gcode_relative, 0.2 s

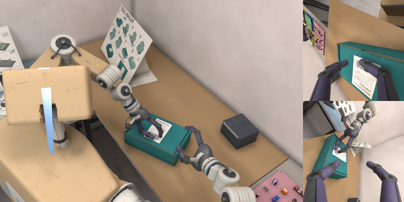R 408 -143 200, 36 91 -21, 50 0 86, 66, tips 0 -42 146, 0 41 146. L 419 -8 101, 19 -62 -76, -22 73 -65, 27, tips 0 22 146, 0 -21 146. Base. Camera -194 -481 1019, 56 46 -68, 65 -76 3

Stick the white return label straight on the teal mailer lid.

T1 G91 G1 X0.0 Y0.0 Z0.0 A0.0 B0.0 C0.0 S66.0
T2 G91 G1 X0.3 Y1.2 Z7.7 A0.0 B0.0 C0.0 S36.0
T2 M100 (thumb) 0.0 -1.2 -0.8
